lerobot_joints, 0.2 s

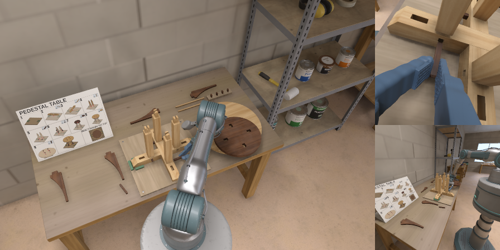R joints 41 80 74 38 66 21, 494 -222 781, 2 73 -68, 100 -2 1, 9. Torso joints 314. Base. Camera -342 190 2247, 55 -29 -79, -44 -90 2
{"j1.pos": 41.3, "j2.pos": 79.9, "j3.pos": 73.9, "j4.pos": 38.0, "j5.pos": 65.9, "j6.pos": 21.1, "grip.pos": 10, "t1.pos": 313.9, "forward.pos": 0.0, "left.pos": 0.0, "turn_left.pos": 0.0}

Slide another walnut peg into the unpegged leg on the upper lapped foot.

{"j1.pos": 41.0, "j2.pos": 79.5, "j3.pos": 75.3, "j4.pos": 39.2, "j5.pos": 64.5, "j6.pos": 20.9, "grip.pos": 7, "t1.pos": 313.9, "forward.pos": 0.0, "left.pos": 0.0, "turn_left.pos": 0.0}
